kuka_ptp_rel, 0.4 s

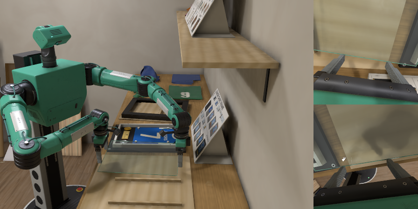R joints 72 28 -84 118 77 -91 61, 442 -38 45, -4 6 -100, 47 -88 -7, 110. L joints 88 11 -102 42 95 -84 -121, 788 147 49, -3 6 -100, -47 88 7, 110. Torso joints 599. Base. Camera 1427 -987 831, -53 77 -36, 83 56 -1

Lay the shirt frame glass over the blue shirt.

R: PTP_REL {A1 3.64, A2 -6.31, A3 -0.22, A4 0.55, A5 1.84, A6 -4.17, A7 6.34}
R: GRIP(110.0)
L: PTP_REL {A1 2.99, A2 9.83, A3 0.60, A4 13.50, A5 1.32, A6 1.85, A7 3.70}
